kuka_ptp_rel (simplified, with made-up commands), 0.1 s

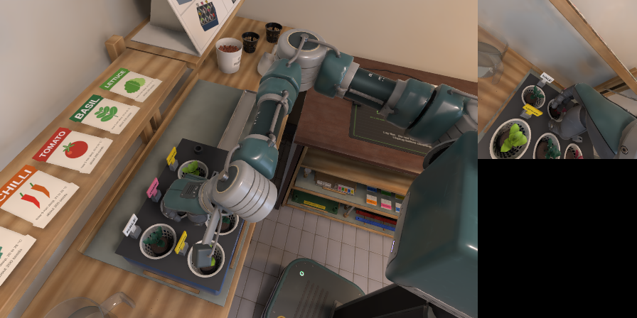R joints 92 5 -93 108 52 -94 95, 465 162 199, 6 -4 -100, 99 12 5, 23, tips 15 28 124, 24 66 125, 7 66 125, -10 40 66, -21 40 59. Torso joints 693. Base. Camera 277 320 731, 26 -53 -81, -87 -50 5

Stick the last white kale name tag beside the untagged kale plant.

PTP_REL {A1 -0.27, A2 3.22, A3 -0.62, A4 2.32, A5 -0.72, A6 -0.05, A7 -1.20}
GRIP(22.9)
SET_torso({t1 2.8})
